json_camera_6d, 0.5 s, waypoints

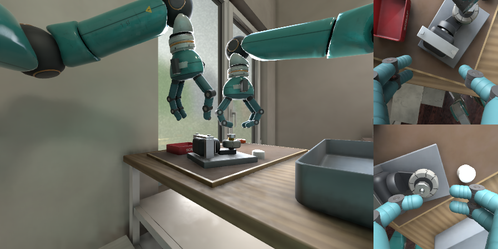R 154 11 427, 1 100 0, 100 -1 9, 33, tips 0 -25 129, 12 25 130, -12 25 130. L 16 -28 371, 16 95 26, 77 5 -64, 66, tips 0 42 146, 12 -41 147, -12 -41 146. Base. Head 8 0. Camera 114, 0 -100 0
{"right": {"position": [0.154, 0.011, 0.427], "rotation": [-0.088, -0.002, 0.996, 0.996, -0.006, 0.088], "gripper": 0.033, "thumb": [0.000, -0.025, 0.129], "index": [0.012, 0.025, 0.130], "middle": [-0.012, 0.025, 0.130]}, "left": {"position": [0.016, -0.028, 0.371], "rotation": [0.622, -0.306, 0.721, 0.766, 0.048, -0.641], "gripper": 0.066, "thumb": [0.000, 0.042, 0.146], "index": [0.012, -0.041, 0.147], "middle": [-0.012, -0.041, 0.146]}, "base": [0.000, 0.000, 0.000], "head": [0.140, 0.002]}

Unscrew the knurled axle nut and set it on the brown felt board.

{"right": {"position": [0.131, 0.015, 0.424], "rotation": [0.184, 0.000, 0.983, 0.983, -0.008, -0.184], "gripper": 0.034, "thumb": [0.000, -0.026, 0.129], "index": [0.012, 0.025, 0.131], "middle": [-0.012, 0.025, 0.131]}, "left": {"position": [0.016, -0.027, 0.371], "rotation": [0.623, -0.306, 0.720, 0.766, 0.047, -0.642], "gripper": 0.067, "thumb": [0.000, 0.043, 0.146], "index": [0.012, -0.042, 0.147], "middle": [-0.012, -0.041, 0.146]}, "base": [0.000, 0.000, 0.000], "head": [0.140, 0.003]}
